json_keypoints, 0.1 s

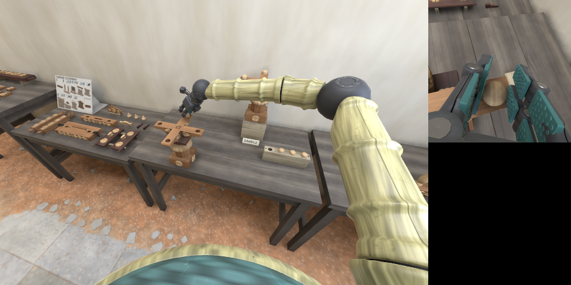R 866 293 267, 40 54 -74, 80 -60 0, 30. Base. Head 9 43. Camera 133 13 735, 73 12 -68, 16 -99 0
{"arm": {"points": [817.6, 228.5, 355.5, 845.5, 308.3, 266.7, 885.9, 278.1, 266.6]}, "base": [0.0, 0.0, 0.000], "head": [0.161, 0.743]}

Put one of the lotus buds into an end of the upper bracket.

{"arm": {"points": [817.7, 229.1, 356.0, 839.5, 313.4, 267.2, 892.0, 274.1, 267.0]}, "head": [0.159, 0.743]}
